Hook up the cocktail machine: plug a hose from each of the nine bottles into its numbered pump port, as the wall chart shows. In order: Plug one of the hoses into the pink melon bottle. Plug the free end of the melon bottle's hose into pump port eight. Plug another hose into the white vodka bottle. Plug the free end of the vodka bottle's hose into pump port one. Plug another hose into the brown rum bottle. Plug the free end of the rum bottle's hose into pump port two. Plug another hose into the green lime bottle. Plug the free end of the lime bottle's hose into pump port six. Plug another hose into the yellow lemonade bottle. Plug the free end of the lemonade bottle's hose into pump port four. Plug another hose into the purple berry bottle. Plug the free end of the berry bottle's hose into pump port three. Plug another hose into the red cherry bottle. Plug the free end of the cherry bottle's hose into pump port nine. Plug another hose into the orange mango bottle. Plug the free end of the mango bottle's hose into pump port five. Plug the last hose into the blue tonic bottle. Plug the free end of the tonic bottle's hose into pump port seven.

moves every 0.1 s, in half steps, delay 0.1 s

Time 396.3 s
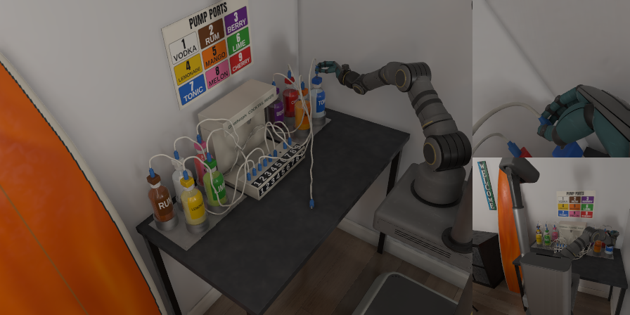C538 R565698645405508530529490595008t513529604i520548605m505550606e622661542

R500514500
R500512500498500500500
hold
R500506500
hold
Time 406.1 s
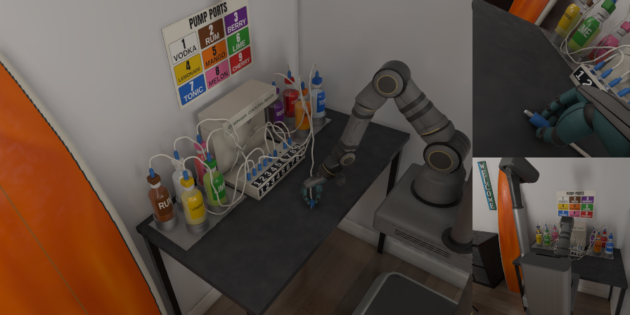C538 R539762515497598483401500516010t513527605i520549606m505549605e595644513

Rt502521492i498489496m499492496
R500500502i498488495
R500496502m500492496
R500490502t502520492
R500480502
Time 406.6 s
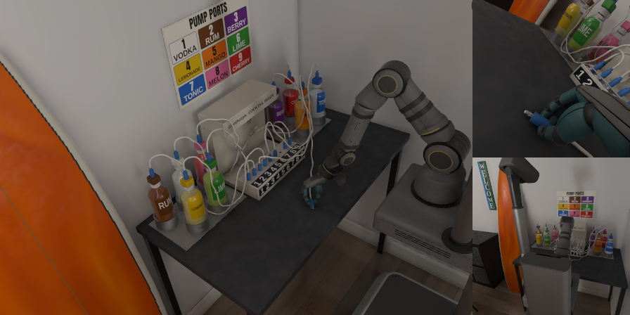C538 R540762515497598483401500516008t512528604i521549605m505548605e595644513

R500470500
R500464500
R500464500
R500474502
R500484502
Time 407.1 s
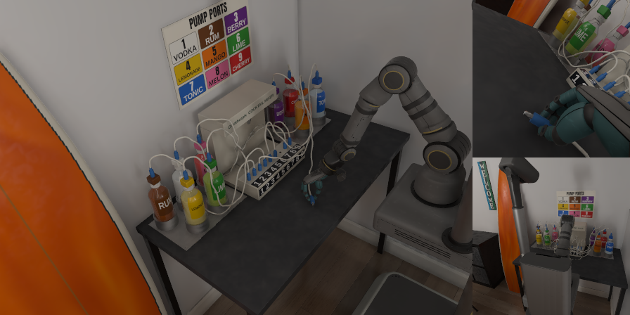C538 R540756515497598483401500516008t512528604i521549605m506549605e600640512

hold
hold
hold
R498490500500498502500
R496476501503498505500
R482440504509492514500
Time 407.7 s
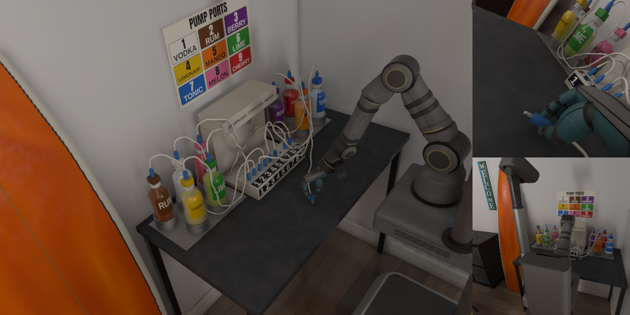C538 R539754516497598483401499515008t512528604i521549605m506549605e601639511

R465406507515488524500
R442372514524480536500
R422354520529476543500
R409344526534470548500
R404344530537468552500
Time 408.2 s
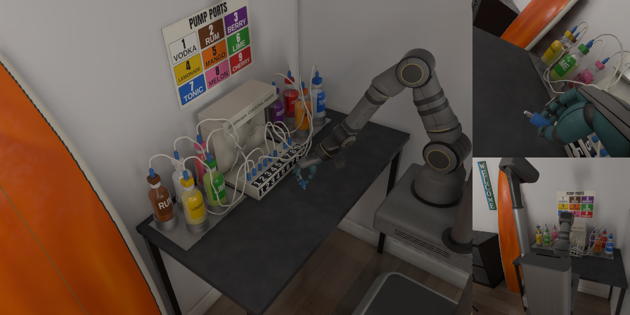C538 R528733518477597495403477502008t512528604i521549605m506549605e609632504

R401348534541464551500
R402352538545462552500
R403360546551460551500
R409368553557458550500
R421384563564456544500
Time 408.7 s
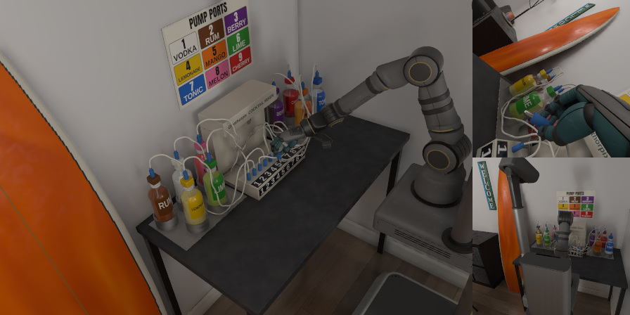C538 R509705526446583512418452468008t512528604i521549605m506549605e611631503

R435400572571454539500
R456424586575452526500
R477448598576450511500
R501474608571452490500
R519498614565456470500
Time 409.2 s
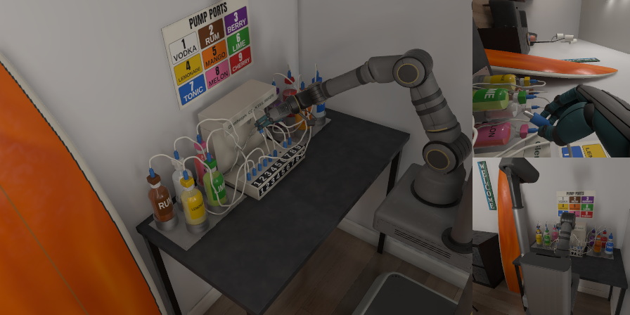C538 R499690542427563526443465425008t512528604i521549605m506549605e606636510

R536520619553460450500
R550538625541466443500
R564560626529478453500
R571576620522486477500
R567582601515496511500
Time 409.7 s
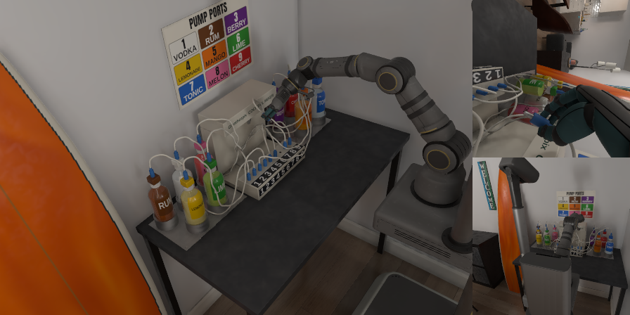C538 R508697564440574530457502410008t512528604i521549605m506549605e599646519

R556580576511502543500
R543574551511508563500
R533568532512514571500
R524560518513518575500
R518554509515520574500
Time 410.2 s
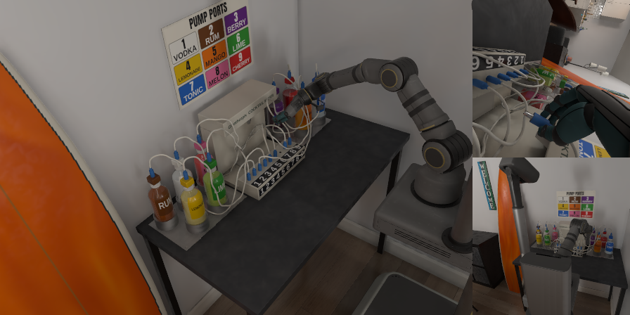C538 R516710575420547537454493411008t512528604i521549605m506549605e607649529

R513552504515520564500
R508554500514516550500
R506564499511512533500
R505572497506506517500
R505574495
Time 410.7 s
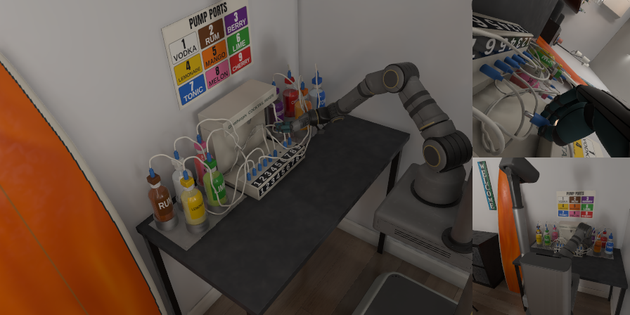C538 R517720575414517548450483415008t512528604i521549605m506549605e610658537

R505570497
R505554497
R504536497
hold
hold
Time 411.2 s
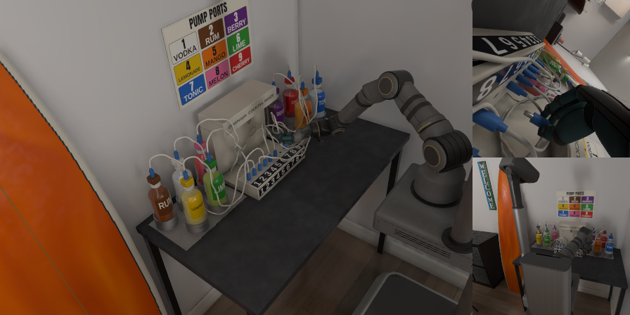C538 R518730575414516548450483415008t512528604i521549605m506549605e608665540

R500502500
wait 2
R500510500
R500520500
R500534500
R500544500
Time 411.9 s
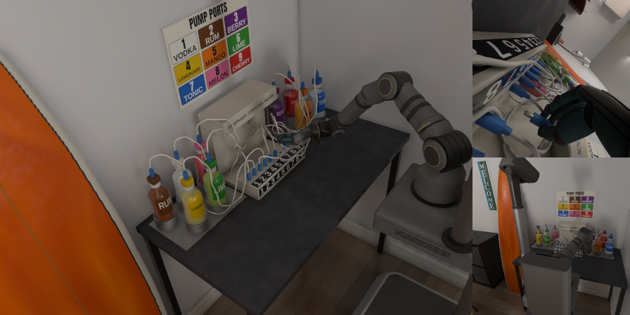C538 R518732575414517548450483415008t512528604i521549605m506549605e608667541

R502548500
R502546500
R502536502
R500526502
R500518502
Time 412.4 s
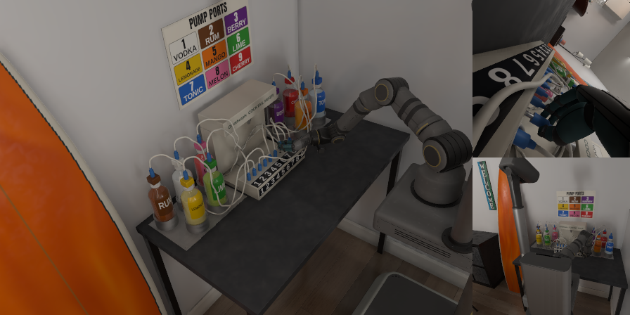C538 R518740575414517548450483415008t512528604i521549605m506549605e607673542

R500512500502500502500
R502508500
hold
hold
hold
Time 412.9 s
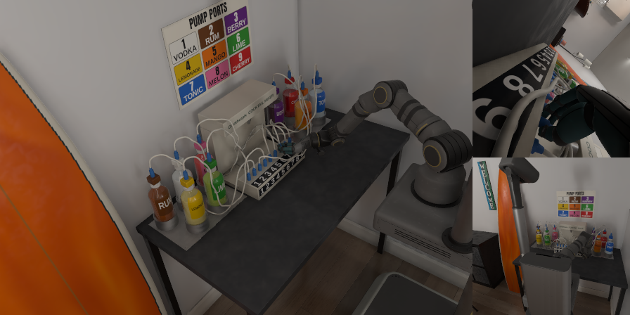C538 R518742575414515548450483415008t511529604i521549605m506549605e606675543

R500510502495500497500
R501516504491500496500
R501524506484502493500
R504530507480502492500
R504532509480502494500
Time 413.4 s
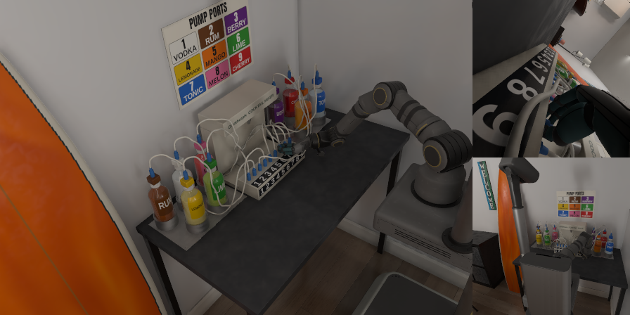C538 R518744575414519547449479416007t510529604i521549605m505550605e606676543

R504536509481502496500t506520493m499490496
R504534509t505519493i497488496
hold
hold
hold
